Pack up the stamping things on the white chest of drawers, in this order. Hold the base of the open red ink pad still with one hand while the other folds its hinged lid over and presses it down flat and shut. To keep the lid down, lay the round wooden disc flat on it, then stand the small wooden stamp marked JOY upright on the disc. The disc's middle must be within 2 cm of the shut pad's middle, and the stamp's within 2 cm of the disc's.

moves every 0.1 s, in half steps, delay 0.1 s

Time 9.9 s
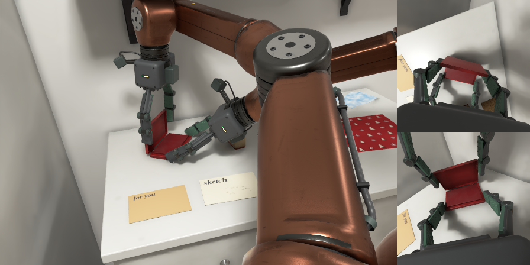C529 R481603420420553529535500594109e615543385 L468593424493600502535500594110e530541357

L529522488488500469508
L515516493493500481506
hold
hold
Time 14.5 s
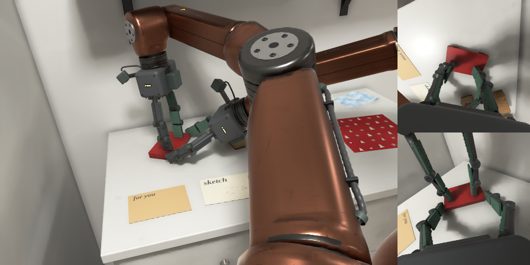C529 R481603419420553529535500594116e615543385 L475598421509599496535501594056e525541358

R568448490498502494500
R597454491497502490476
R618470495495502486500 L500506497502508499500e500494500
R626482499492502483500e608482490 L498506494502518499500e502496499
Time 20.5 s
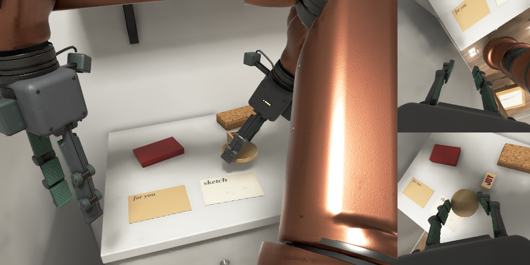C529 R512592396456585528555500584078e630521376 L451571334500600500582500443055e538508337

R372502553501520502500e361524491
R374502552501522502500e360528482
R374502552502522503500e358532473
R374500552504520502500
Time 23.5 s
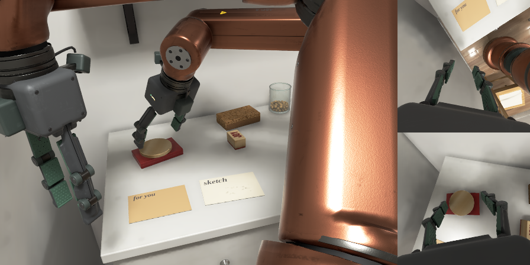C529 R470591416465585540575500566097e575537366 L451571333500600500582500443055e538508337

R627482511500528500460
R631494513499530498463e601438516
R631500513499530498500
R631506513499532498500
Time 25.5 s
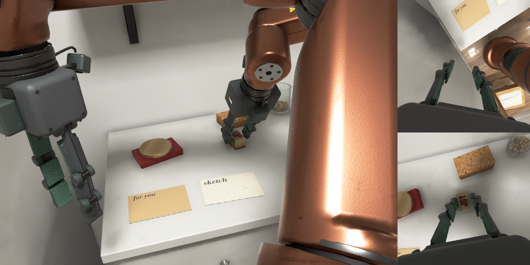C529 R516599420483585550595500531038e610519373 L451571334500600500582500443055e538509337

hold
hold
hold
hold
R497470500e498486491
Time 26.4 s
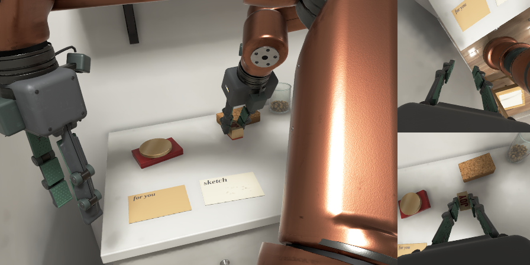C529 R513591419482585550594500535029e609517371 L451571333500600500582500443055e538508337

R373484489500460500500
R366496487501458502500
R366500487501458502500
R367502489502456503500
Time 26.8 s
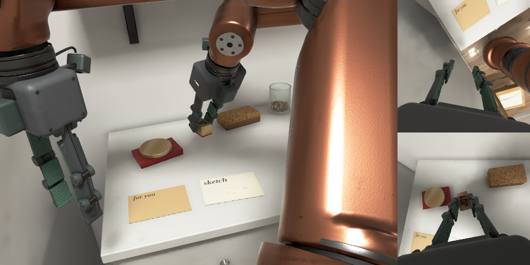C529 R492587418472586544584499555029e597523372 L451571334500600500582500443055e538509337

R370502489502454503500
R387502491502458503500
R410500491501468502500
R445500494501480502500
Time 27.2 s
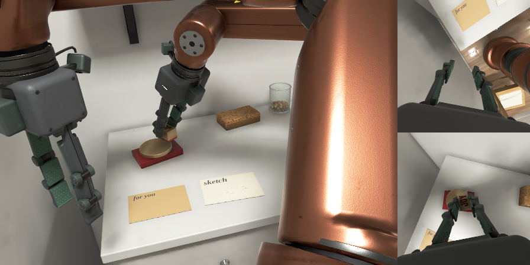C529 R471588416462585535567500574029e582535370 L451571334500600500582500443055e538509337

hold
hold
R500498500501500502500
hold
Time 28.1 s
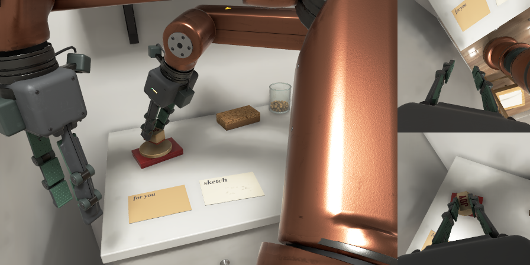C529 R466589415459585533563500578029e576539368 L451571333500600500582500443055e538508337

R500514500
R500508500500500500523
hold
hold
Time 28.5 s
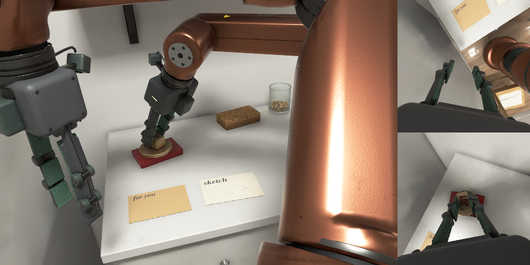C529 R465593415459585533563500578030e576540368 L451571333500600500582500443055e538508337

hold
hold
R500498497
hold
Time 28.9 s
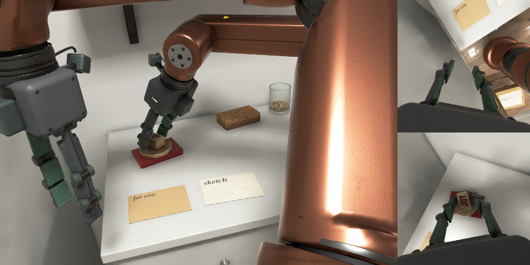C529 R465593415459585533563500578052e576541368 L451571334500600500582500443055e538509337

hold
hold
hold
R502498499
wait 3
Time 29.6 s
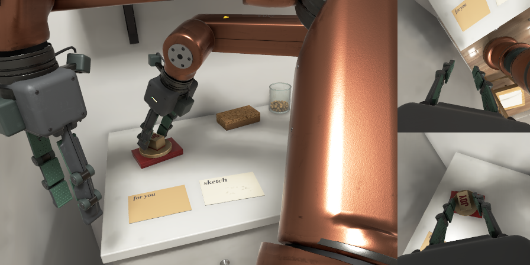C529 R465593414459585533563500578052e576540368 L451571334500600500582500443055e538509337

R503474498
R509452495
R534436482e538444503
R562440465
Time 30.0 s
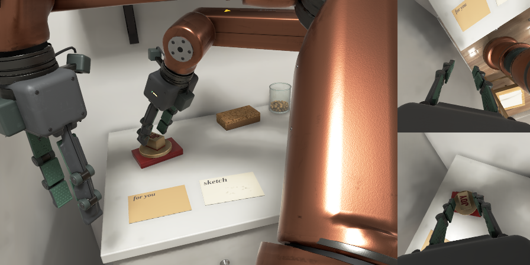C529 R466588414459585533563500578052e576539368 L451571334500600500582500443055e538509337

R586454451
R598464444
R602474442
R600478443
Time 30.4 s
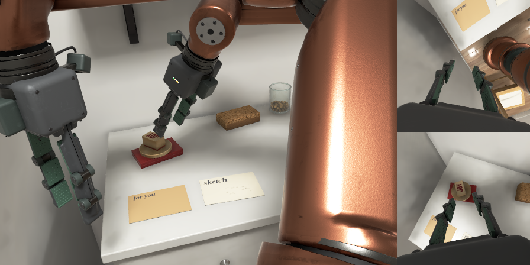C529 R480581406458584534563499578052e591527371 L451571334500600500582500443055e538508337

R586482451
R567486463
R540494477
hold
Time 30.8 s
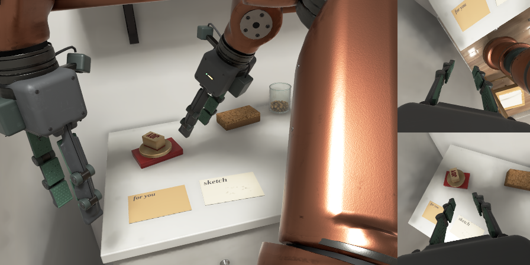C529 R494578399458584534563500578052e607519372 L451571333500600500582500443055e538508337

hold
R502498499
hold
hold
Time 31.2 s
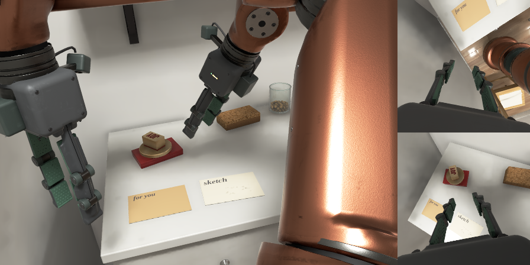C529 R495578398459585533563500578052e609518372 L451571334500600500582500443055e538509337

hold
hold
hold
hold
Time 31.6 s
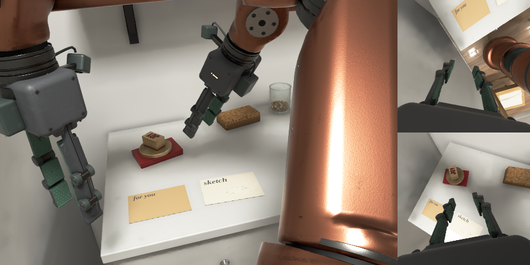C529 R495578398459585533563500578052e609518372 L451571334500600500582500443055e538508337

hold
hold
hold
hold
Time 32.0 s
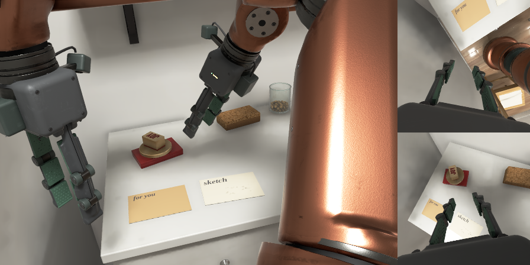C529 R495578398459585533563500578052e609518372 L451571334500600500582500443055e538508337

done
